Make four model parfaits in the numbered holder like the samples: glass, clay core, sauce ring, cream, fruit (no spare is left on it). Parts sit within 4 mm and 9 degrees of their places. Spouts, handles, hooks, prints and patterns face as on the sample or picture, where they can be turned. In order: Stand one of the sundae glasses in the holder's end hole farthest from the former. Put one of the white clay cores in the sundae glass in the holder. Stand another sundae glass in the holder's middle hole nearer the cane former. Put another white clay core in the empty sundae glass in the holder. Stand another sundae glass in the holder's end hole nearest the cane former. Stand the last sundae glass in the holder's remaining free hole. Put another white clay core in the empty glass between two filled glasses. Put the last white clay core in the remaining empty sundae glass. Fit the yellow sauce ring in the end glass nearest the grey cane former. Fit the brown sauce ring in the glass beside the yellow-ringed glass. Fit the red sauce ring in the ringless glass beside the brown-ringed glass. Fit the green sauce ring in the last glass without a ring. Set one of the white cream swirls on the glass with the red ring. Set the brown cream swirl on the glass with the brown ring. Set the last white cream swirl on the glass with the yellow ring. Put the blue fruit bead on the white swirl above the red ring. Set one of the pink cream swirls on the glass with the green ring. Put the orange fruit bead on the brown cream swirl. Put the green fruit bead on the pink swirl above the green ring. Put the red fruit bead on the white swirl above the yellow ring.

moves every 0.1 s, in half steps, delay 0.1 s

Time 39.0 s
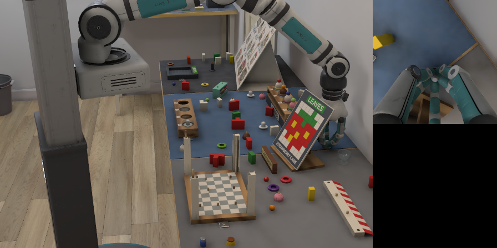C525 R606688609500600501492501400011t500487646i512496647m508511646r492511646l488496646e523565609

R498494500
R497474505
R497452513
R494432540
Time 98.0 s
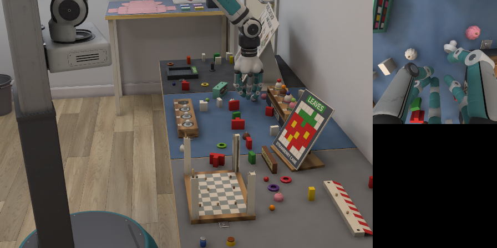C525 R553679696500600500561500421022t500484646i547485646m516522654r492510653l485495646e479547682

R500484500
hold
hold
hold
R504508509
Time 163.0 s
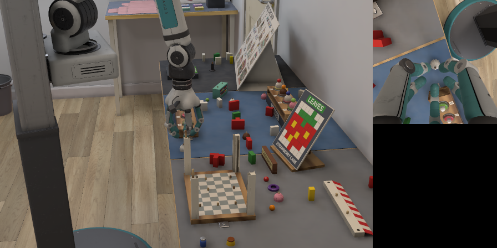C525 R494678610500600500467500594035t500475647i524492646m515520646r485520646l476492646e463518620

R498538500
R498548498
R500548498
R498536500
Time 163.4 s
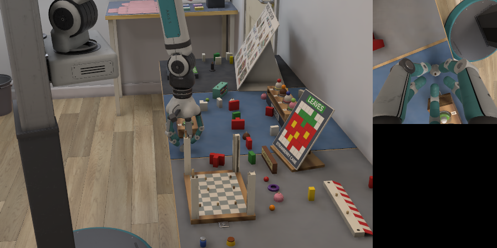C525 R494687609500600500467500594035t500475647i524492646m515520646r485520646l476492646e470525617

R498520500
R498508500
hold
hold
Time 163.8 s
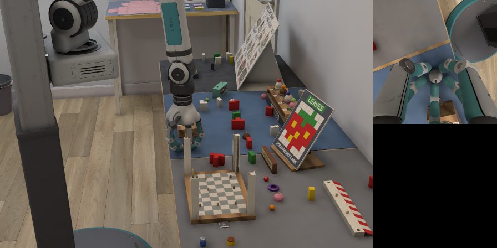C525 R494690610500600500467500594035t500475647i524492646m515520646r485520646l476492646e473528616

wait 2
Rt500502500i499500500m499499500r501499500l501500500
Rt500506500i496501500m497496500r503496500l504501500
hold
Rt500506500i496501500m497496500r503496500l504502500
Rt500506500i496501500m497496500r503496500l504502500
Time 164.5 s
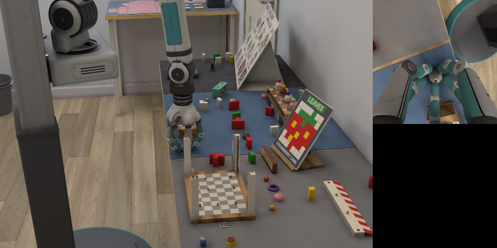C525 R494690610500600500467500594026t500480647i521493646m513517647r487517647l479493646e473528616

Rt500506500i496502500m497496500r503496500l504502500
Rt500500499i496502500m500500499r501500500l505501500
Ri500501500m500500499r500500499l505501500
Rt500504498i499500499m498497498r502497498l501500499
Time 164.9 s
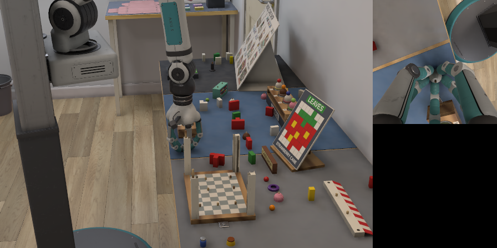C525 R494690610500600500467500594024t500482648i518494647m512517647r488516648l482494647e473528616

Rt500508497i494502497m495493497r505493496l504501497
Rt500508497i492502496m494492496r506492496l506502496
hold
Rt500507497
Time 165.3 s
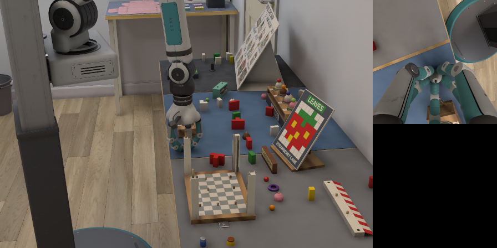C525 R494690610500600500467500594021t500483647i518494646m511516647r488515647l483495646e473528616

Ri494502497
hold
R498496498
R498474500
R499452504m495492496l504501498
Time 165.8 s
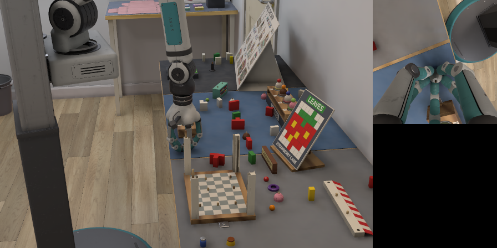C525 R494688609500600500467500594021t500483647i518495646m511516647r489515647l484495646e471526617

R500436529500498498500
R500434555500496500500
R502450584500496500500
R503470600500496500500
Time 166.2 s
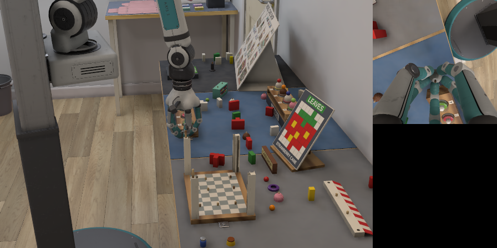C525 R494676618500600500465500594021t500483647i518495646m511516647r489515647l484495646e462516627

R505480607502496500500
R503480608502496502500
R502480606502496502500
R505482599502494500500
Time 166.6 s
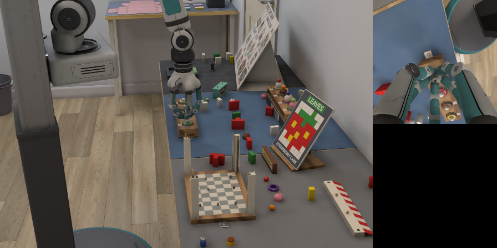C525 R495671643500600499462500592021t500483647i518495646m511516647r489515647l484495646e458514640

R503484581
R502488559t500508496m496492496l503502499
R500494531
hold
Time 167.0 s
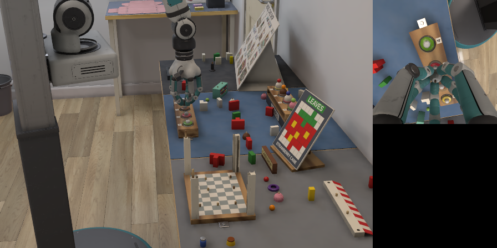C525 R496669657500600500460500592019t500485647i517495646m511515647r489514646l484495646e456513647

Rt500506498m496494497l505501498
Rl503500498
Rt500496503i503499503m502503503r498503503l499499502
Rt500500502i500500503m500501503r500501503l502500502
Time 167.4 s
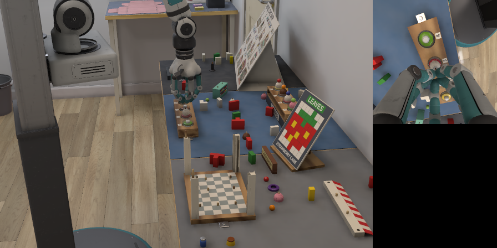C525 R496669657500600500460500592007t500490645i513496644m508510644r493509644l487496645e456513647

Rt500502501i499500502m499500502r500500502
Rt500504500i496501500m497497500r502497500l505501500
Rt500505500i494501500m497496500r503496500l506502500
Rt500505500i495501500m497496500r503496500l506502499
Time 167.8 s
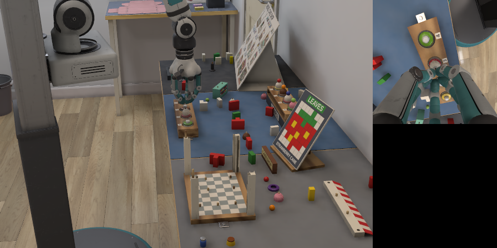C525 R496669657500600500460500592007t500490647i513496647m507510647r493510647l488496647e456513647

Rt500496500i499500500m500501500r499501500l500500499
Rt500491500i503499499m503504499r497504499l496498498
Rt500490498i507497498m505506499r495507499l493497498
Rt500487500i509497499m506508500r494509500l490497499
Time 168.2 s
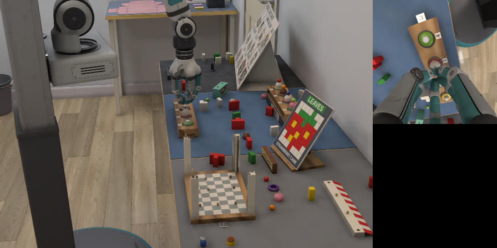C525 R496669657500600500460500592012t500486647i513496647m508511647r492511647l487496647e456513647

Rt500490499i510497500m506508500r494509500l490497500
Rm504506500
hold
Rt500499500i502499500r499501500l498499500
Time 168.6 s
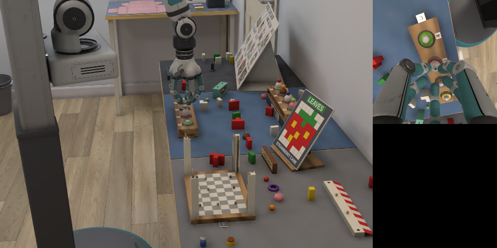C525 R496669657500600500460500592034t500475646i524493647m514520647r485521646l476493647e456513647

hold
hold
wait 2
R500516498
R498532498
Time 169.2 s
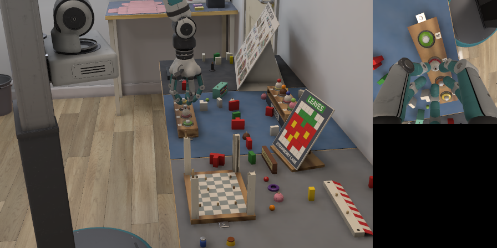C525 R496671657500600500460500592035t500474646i524492647m515520647r485521646l476492646e457514647

R498540498
R500538498
R500528498
R498516498
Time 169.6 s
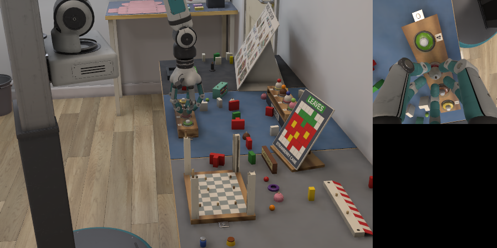C525 R496678657500600500460500592035t500474646i524492647m515520647r485521646l476492646e464519649

hold
hold
hold
Rt500503500i497501500m498497500r502497500l503501500
Rt500505500i495502500m497496500r503496500l504501500
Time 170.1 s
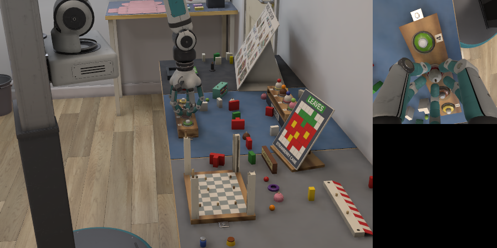C525 R496679657500600500460500592034t500475646i524492647m515520647r486520646l476492646e465519649

Rm497496500l504501500
Rt500505500i495502500m497496500r503496500l505502500
Rt500504500i495502500m497496500r503496500l505502500
Rt500504500i495501500m497496500r503496500l505502500
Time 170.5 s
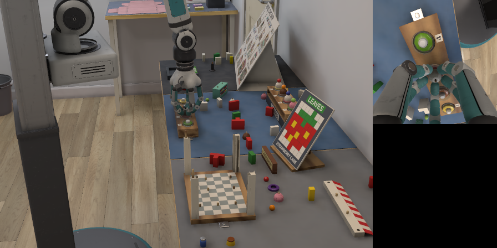C525 R496679657500600500460500592023t500481647i518494647m511515647r489516647l481494647e465519649

Rt500499500i499500500m499499500r500499500l503501500
Rt500507496i489503494m493491494r506491494l510503494
Rt500514492i480506487m488483487r512483488l519506488
Rt500519489i473509481m484477481r516478482l526509482
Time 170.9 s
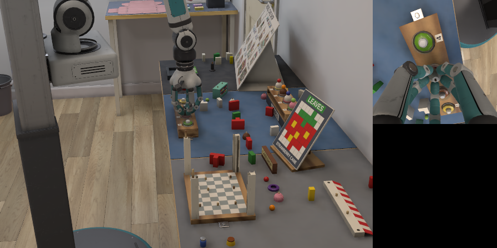C525 R496679657500600500460500592018t500482646i516495646m510513646r490514646l483494646e465519649

Ri475508482m485479483l524509483
Rt500514492i479507486m487483486r512482486l521507486
Rt500514491i478507484m487482485r513481484l522507484
Rt500513492
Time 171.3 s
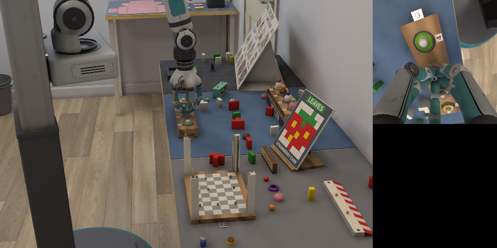C525 R496678657500600500460500592012t500487643i514495645m508511645r492512645l485496645e465519649

hold
Rt500510494i480507486m488484486r512483486l520506486
Rt500509495i481507488m488485488r511484488l519505488
Rt500505497i487505492m492490492r507489492l513504492
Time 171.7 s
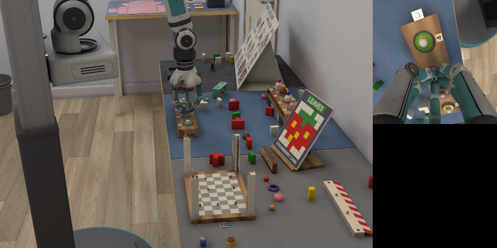C525 R496678657500600500460500592011t500487643i514495645m508511645r492512645l485496645e464519649

Rt500501500i492503496m495494496r504494496l508502496
Rt500499501i496502498m498497498r502497498l504501498
hold
hold
